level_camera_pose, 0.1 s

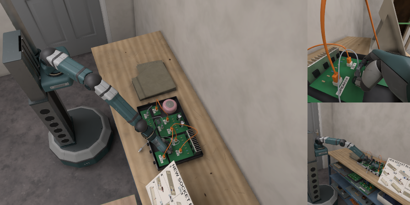R 104 1382 590, 65 75 13, 28 -8 -96, 2, tips 18 34 107, 19 57 108, 7 45 62. Base. Camera 1410, 0 83 55, 100 0 0
R526846397565575513528492404002t500500500i500500500m500500500 B500500500

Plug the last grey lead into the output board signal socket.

R526848398565575513528493404000t503527480i506475480
